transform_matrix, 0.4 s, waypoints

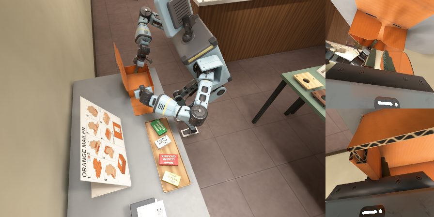R 513 -112 24, 43 -1 -90, -2 100 -2, 10. L 506 187 117, 6 -86 -51, 99 10 -6, 21. Base. Camera 563 1036 1000, -15 -59 -80, -97 23 1
right matrix: -0.905 -0.020 0.426 0.513 -0.025 1.000 -0.006 -0.112 -0.425 -0.016 -0.905 0.024; gripper: 0.010
left matrix: -0.103 0.993 0.061 0.506 0.505 0.105 -0.857 0.187 -0.857 -0.058 -0.512 0.117; gripper: 0.021
base: 0.000 0.000 0.000

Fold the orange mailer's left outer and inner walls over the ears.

right matrix: -0.899 -0.022 0.438 0.515 -0.035 0.999 -0.021 -0.114 -0.437 -0.034 -0.899 0.013; gripper: 0.008
left matrix: -0.349 0.922 0.166 0.504 0.576 0.351 -0.738 0.219 -0.739 -0.162 -0.654 0.109; gripper: 0.000
base: 0.000 0.000 -0.001
